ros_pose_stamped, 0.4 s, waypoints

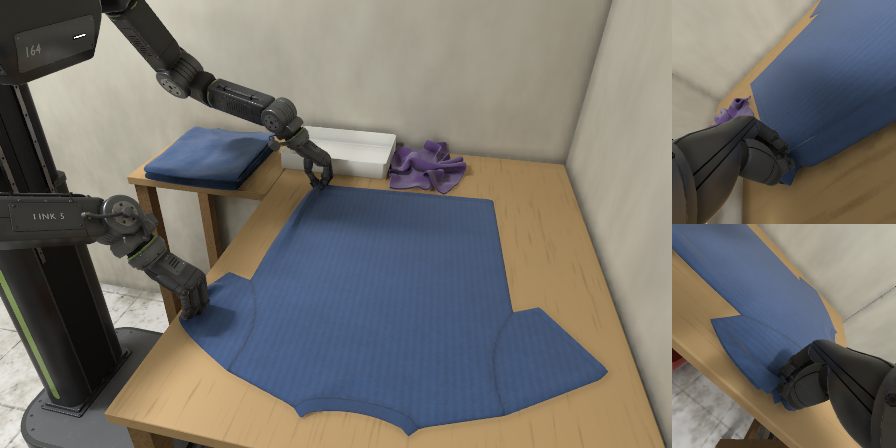R 420 -192 21, 0 -1 -100, 100 5 0, 0, tips 11 40 101, 18 48 105, 2 48 105, -10 42 102, -24 44 92. L 515 307 20, 0 0 -100, -100 -5 0, 0, tips 14 -39 102, 18 -50 105, 4 -48 104, -10 -43 102, -23 -45 92. Base. Camera 823 -764 612, -20 82 -54, 97 24 0
right_pose: {position: {x: 0.4201, y: -0.1923, z: 0.0207}, orientation: {x: 0.690, y: 0.723, z: -0.002, w: 0.002}}
right_gripper: {position: 0.0000}
right_thumb: {thumb_x: 0.0107, thumb_y: 0.0401, thumb_z: 0.1011}
right_index: {index_x: 0.0175, index_y: 0.0484, index_z: 0.1052}
right_middle: {middle_x: 0.0022, middle_y: 0.0481, middle_z: 0.1049}
right_ring: {ring_x: -0.0103, ring_y: 0.0420, ring_z: 0.1025}
right_little: {little_x: -0.0236, little_y: 0.0435, little_z: 0.0921}
left_pose: {position: {x: 0.5146, y: 0.3072, z: 0.0202}, orientation: {x: 0.726, y: -0.688, z: 0.001, w: 0.001}}
left_gripper: {position: 0.0000}
left_thumb: {thumb_x: 0.0144, thumb_y: -0.0386, thumb_z: 0.1018}
left_index: {index_x: 0.0176, index_y: -0.0499, index_z: 0.1051}
left_middle: {middle_x: 0.0040, middle_y: -0.0475, middle_z: 0.1044}
left_ring: {ring_x: -0.0102, ring_y: -0.0429, ring_z: 0.1022}
left_little: {little_x: -0.0235, little_y: -0.0450, little_z: 0.0917}
base: {forward: 0.0000, left: 0.0000, turn_left: 0.000}

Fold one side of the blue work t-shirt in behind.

right_pose: {position: {x: 0.3856, y: -0.1902, z: 0.0211}, orientation: {x: 0.684, y: 0.729, z: -0.001, w: -0.002}}
right_thumb: {thumb_x: 0.0186, thumb_y: 0.0692, thumb_z: 0.0799}
right_index: {index_x: 0.0167, index_y: 0.0259, index_z: 0.0938}
right_middle: {middle_x: 0.0037, middle_y: 0.0363, middle_z: 0.0994}
right_ring: {ring_x: -0.0102, ring_y: 0.0421, ring_z: 0.1024}
right_little: {little_x: -0.0234, little_y: 0.0449, little_z: 0.0921}
left_pose: {position: {x: 0.4871, y: 0.3089, z: 0.0206}, orientation: {x: 0.726, y: -0.688, z: 0.001, w: -0.003}}
left_thumb: {thumb_x: 0.0183, thumb_y: -0.0692, thumb_z: 0.0797}
left_index: {index_x: 0.0160, index_y: -0.0276, index_z: 0.0948}
left_middle: {middle_x: 0.0037, middle_y: -0.0378, middle_z: 0.0995}
left_ring: {ring_x: -0.0102, ring_y: -0.0432, ring_z: 0.1022}
left_little: {little_x: -0.0234, little_y: -0.0453, little_z: 0.0918}
